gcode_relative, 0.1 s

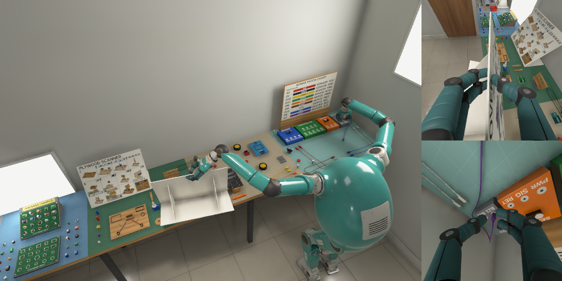R 618 -480 933, 24 -31 -92, 59 80 -12, 16, tips 0 -17 145, 12 15 146, -12 17 147. L 288 850 1216, 16 77 -62, 98 -19 2, 0, tips 0 6 144, 12 -10 145, -12 -5 146. Base. Camera -693 980 2305, 73 -20 -66, -33 -94 -8

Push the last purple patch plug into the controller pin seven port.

T1 G91 G1 X-24.2 Y11.9 Z-3.8 A4.1 B2.6 C-2.2 S17.6
T1 M100 (thumb) 0.0 -1.6 -0.2
T1 M100 (index) 0.0 1.4 -0.2
